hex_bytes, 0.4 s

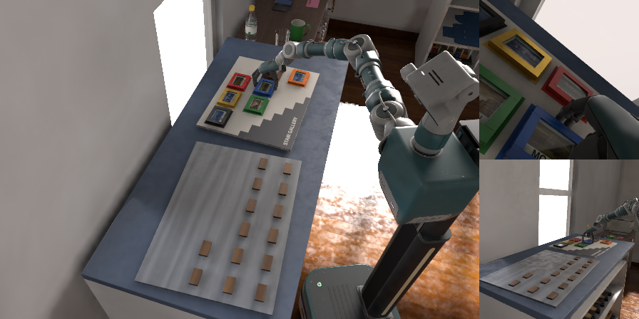R 130 1112 1421, 0 100 0, -94 0 33, 74, tips 16 3 124, 24 93 125, 6 93 125, -10 42 56, -22 42 51. Base. Camera 1144, 1 75 66, 100 -1 0

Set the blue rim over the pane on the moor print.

8018107877EE80680D2D08027C97FF80181A7FF80081B8008008008007FE80080E800800800
